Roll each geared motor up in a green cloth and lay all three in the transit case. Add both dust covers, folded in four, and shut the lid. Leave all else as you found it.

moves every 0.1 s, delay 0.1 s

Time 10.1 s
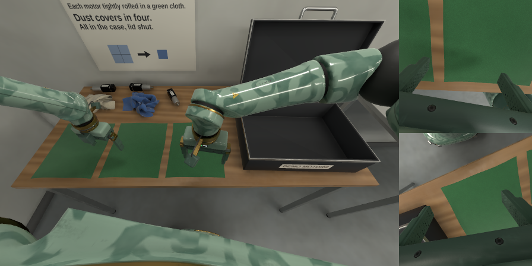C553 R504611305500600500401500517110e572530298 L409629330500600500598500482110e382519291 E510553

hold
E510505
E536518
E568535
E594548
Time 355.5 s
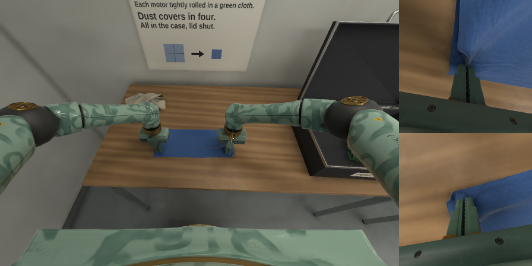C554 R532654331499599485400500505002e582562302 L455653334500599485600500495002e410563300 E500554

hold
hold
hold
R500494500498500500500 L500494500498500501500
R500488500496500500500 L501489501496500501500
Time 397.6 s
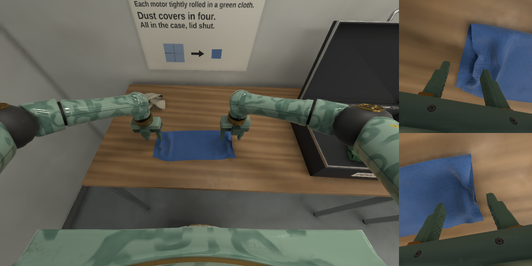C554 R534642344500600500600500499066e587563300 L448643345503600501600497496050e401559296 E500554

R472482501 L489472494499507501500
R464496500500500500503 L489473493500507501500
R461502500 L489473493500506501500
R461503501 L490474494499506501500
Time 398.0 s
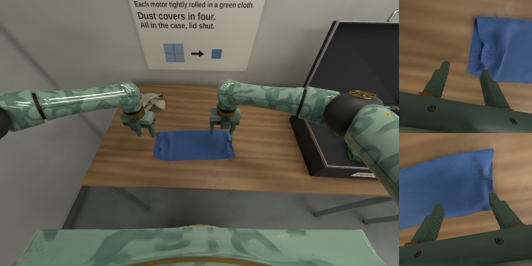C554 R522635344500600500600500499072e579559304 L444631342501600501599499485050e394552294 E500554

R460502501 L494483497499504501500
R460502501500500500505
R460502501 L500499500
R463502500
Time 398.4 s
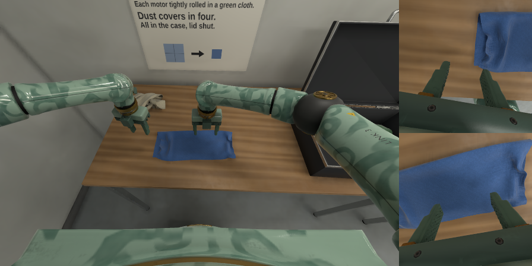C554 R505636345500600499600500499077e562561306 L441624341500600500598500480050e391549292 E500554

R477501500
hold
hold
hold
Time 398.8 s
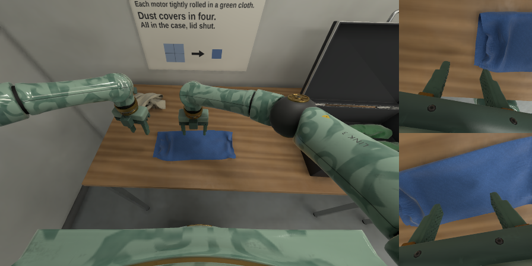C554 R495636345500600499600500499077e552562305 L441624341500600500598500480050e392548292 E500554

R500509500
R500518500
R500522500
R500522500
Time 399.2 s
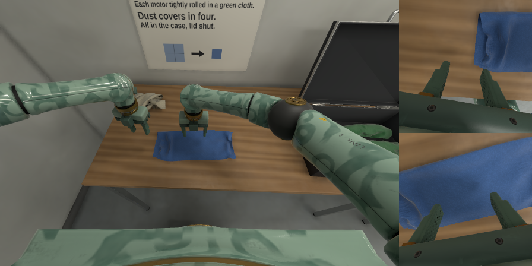C554 R495640345500600499600500499077e550564304 L441624341500600500598500480050e391548292 E500554

R500521500501499501500
R500521500
R500521500501500500500
R500520500
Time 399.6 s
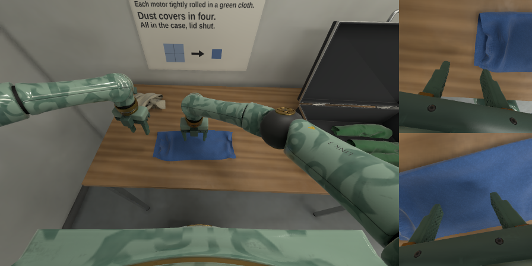C554 R495650345499600500600501500077e547569301 L441624341500600500598500480050e391548292 E500554

R500512500
hold
hold
hold
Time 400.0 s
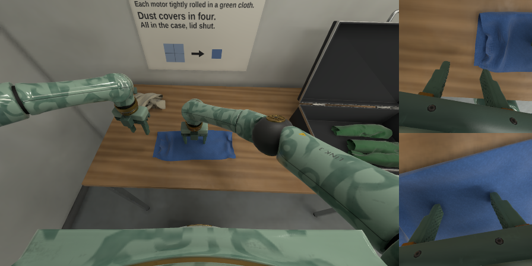C554 R495655345500600500600500500077e543572299 L441624341500600500598500480050e391548292 E500554

R500501499
R500502499
R500503499
R500502500
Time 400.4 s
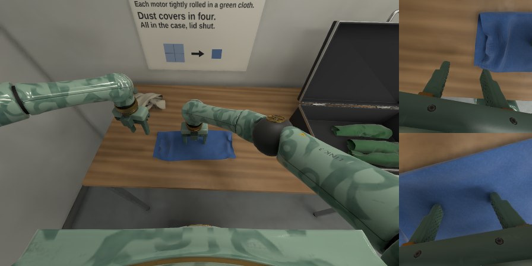C554 R495656345500600500600500500077e543572299 L441624341500600500598500480050e391548292 E500554

R500502500
R500503500
hold
hold
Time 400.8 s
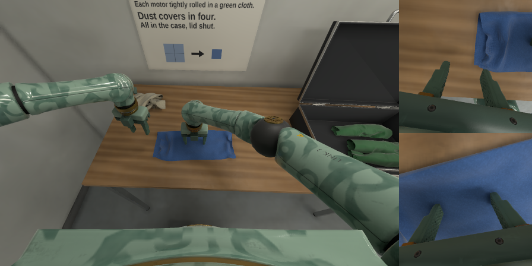C554 R495657346500600500600500500077e542573298 L441624341500600500598500480050e391549293 E500554

R500503499500500501494
hold
R500502499
hold
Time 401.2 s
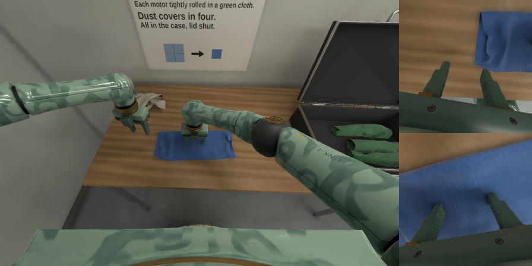C554 R495657346500600500600500500071e542573299 L441624341500600500598500480050e391549293 E500554

R500503500500500500494
hold
R500502499
hold
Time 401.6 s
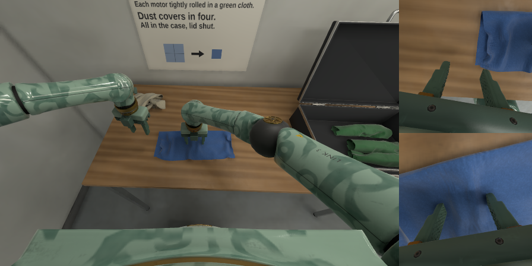C554 R495657346500600500600500500065e541573299 L441624341500600500598500480050e391549293 E500554

R500502499500500501495
R500503499
hold
R500502499
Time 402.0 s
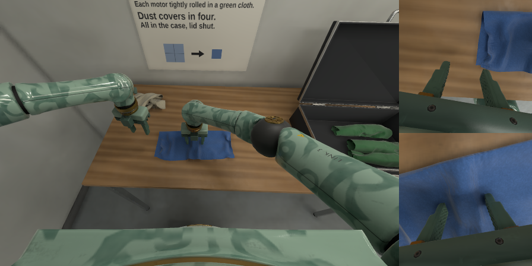C554 R495657346500600501600500500060e542573299 L441624341500600500598500480050e391549293 E500554

R500502499500500500494
hold
R500503499
hold
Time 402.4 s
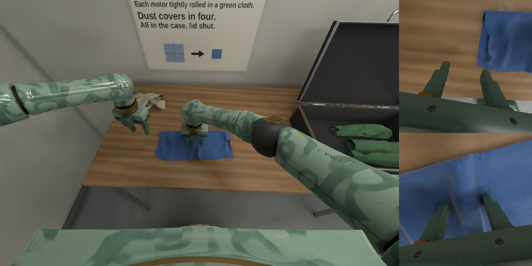C554 R495657346500600501600500499055e542573298 L441624341500600500598500480050e391549293 E500554

R500503499500500501494
hold
hold
R500502499
R500502499500500500495
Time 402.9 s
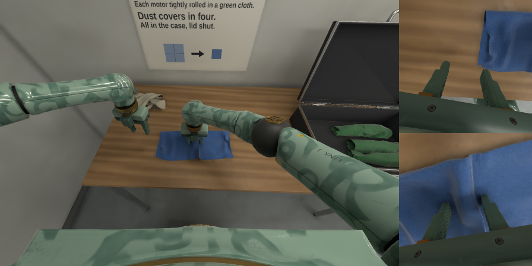C554 R495657346500600501600500499049e542573299 L441624341500600500598500480050e391549293 E500554

hold
hold
R500503499
R500503499499499500494
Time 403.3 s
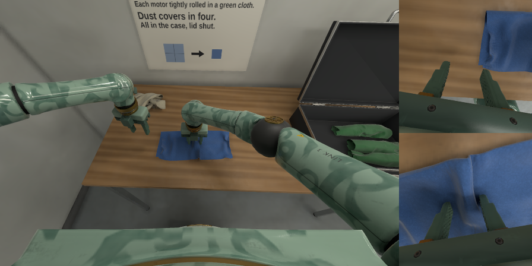C554 R495657346500600501600500499044e542573299 L441624341500600500598500480050e391549293 E500554

hold
R501503499500500501500
R501502499
R501502499500500500500
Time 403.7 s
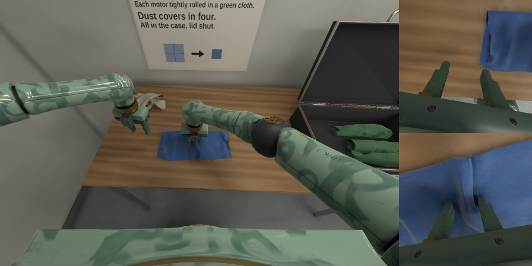C554 R495657346499600500600501500038e542573298 L441624341500600500598500480050e391549293 E500554

hold
hold
R500503499500500500494
hold
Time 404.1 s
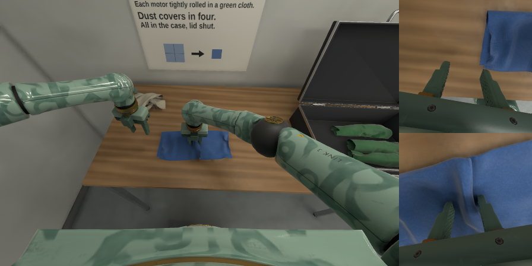C554 R495657346500600500600500500038e542573298 L441624341500600500598500480050e391549293 E500554

hold
hold
R501503499500500500494
hold
hold
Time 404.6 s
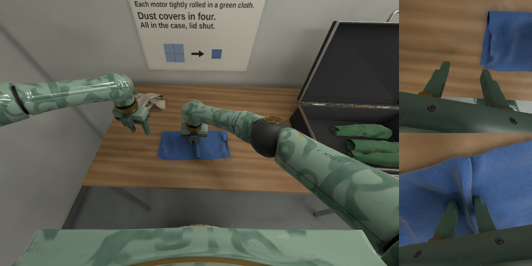C554 R495657346500600500600500500027e542573298 L441624341500600500598500480050e391549293 E500554

R500502499
R500502499500500500494
hold
R501503499
hold
R500503499500500500494
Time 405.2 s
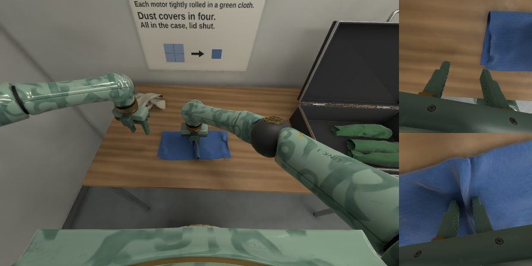C554 R495657346500600501600500500022e542573298 L441624341500600500598500480050e391548293 E500554

hold
hold
R500502499
R500502499500500501494
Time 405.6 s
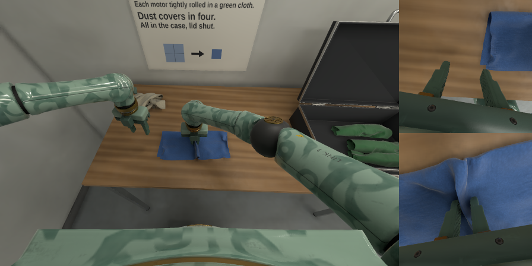C554 R495657346500600501600500500017e542573298 L441624341500600500598500480050e391549293 E500554

R500503500
hold
hold
R500502499500499500496
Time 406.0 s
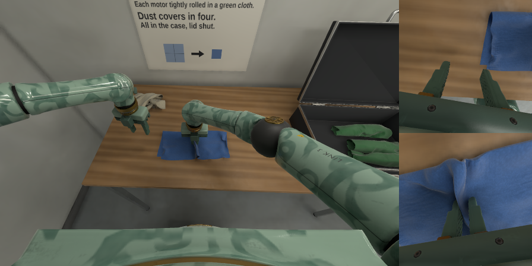C554 R495657346499600501600501499011e542573299 L441624341500600500598500480050e391549293 E500554

hold
R500503499500500500500
hold
R500503499500500500497
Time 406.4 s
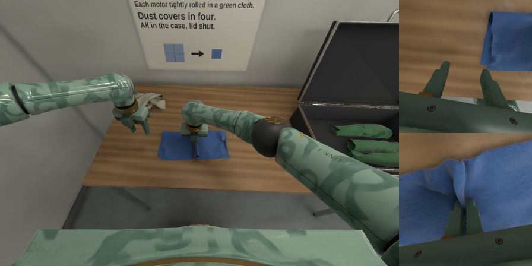C554 R495657346500600501600500500006e542573299 L441624341500600500598500480050e391549293 E500554

hold
R500502499
hold
hold
R500503499
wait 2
R500494499
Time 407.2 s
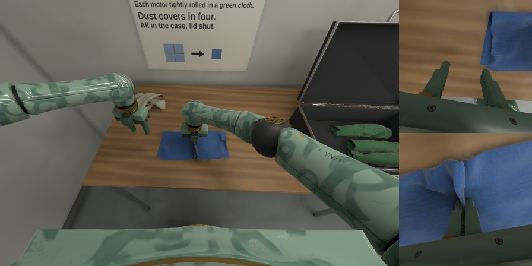C554 R495657346500600501600500500003e542573299 L441624341500600500598500480050e391549293 E500554

R500489499
R501485500
R500484499
R500483499
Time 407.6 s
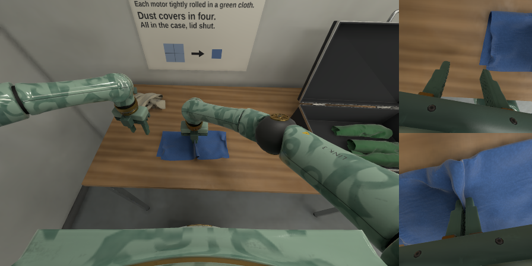C554 R495653345499600501600501500003e545571300 L441624341500600500598500480050e391548292 E500554

R500484499499500500500
R500483500
R500483500
R500483499
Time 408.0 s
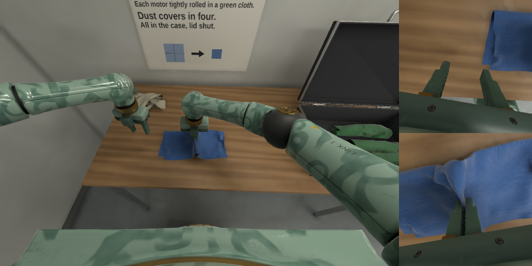C554 R495646345499600500600501500003e549568302 L441624341500600500598500480050e391548292 E500554

R500485499
R500490499
hold
hold
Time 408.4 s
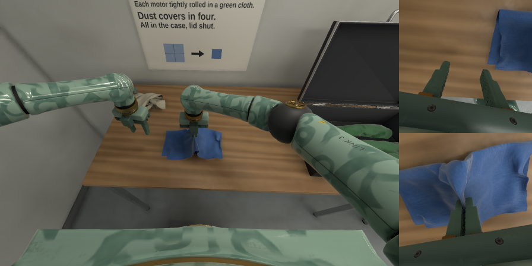C554 R495640345499600500600501500003e551566303 L441624341500600500598500480050e391548292 E500554

R500500500
hold
R500498500
R500491499
R501482500500500499500
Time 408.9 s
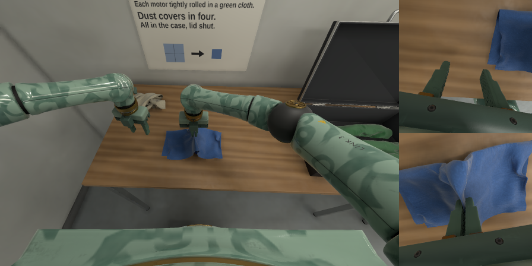C554 R495639345499600500600501500003e551566303 L441624341500600500598500480050e391548292 E500554

R501478500
R500478499
R500478500
R500478500e503485505
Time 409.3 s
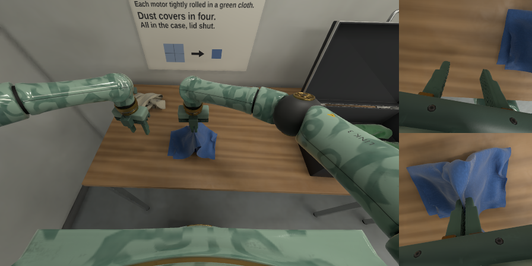C554 R495630345500600500600500500003e553561305 L441624341500600500598500480050e391548292 E500554

R500478500
R500478499
R501478499
R501478499
